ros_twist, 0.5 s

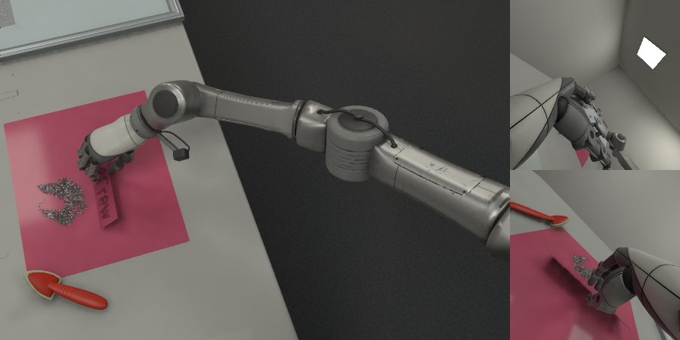R 881 -189 777, 28 10 -96, 63 73 26, 15, tips 16 35 134, 25 67 136, 7 66 135, -12 66 132. L 525 173 961, 27 -95 16, -95 -29 -10, 104, tips 9 10 133, 25 -112 135, 7 -113 135, -11 -113 131. Camera 363 243 1871, 20 -45 -87, -89 -45 3

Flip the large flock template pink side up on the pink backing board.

right_twist: {linear: {x: -0.004, y: -0.003, z: -0.008}, angular: {x: -0.26, y: 0.24, z: -0.11}}
right_gripper: {position: 0.019}
right_thumb: {thumb_x: -0.001, thumb_y: 0.000, thumb_z: 0.002}
right_index: {index_x: 0.000, index_y: -0.002, index_z: 0.000}
right_middle: {middle_x: 0.000, middle_y: 0.000, middle_z: 0.000}
right_ring: {ring_x: 0.000, ring_y: 0.000, ring_z: 0.000}
left_twist: {linear: {x: 0.000, y: 0.001, z: 0.000}, angular: {x: 0.00, y: 0.00, z: 0.00}}
left_gripper: {position: 0.104}
left_thumb: {thumb_x: 0.000, thumb_y: 0.000, thumb_z: 0.000}
left_index: {index_x: 0.000, index_y: 0.000, index_z: 0.000}
left_middle: {middle_x: 0.000, middle_y: 0.000, middle_z: 0.000}
left_ring: {ring_x: 0.000, ring_y: 0.000, ring_z: 0.000}
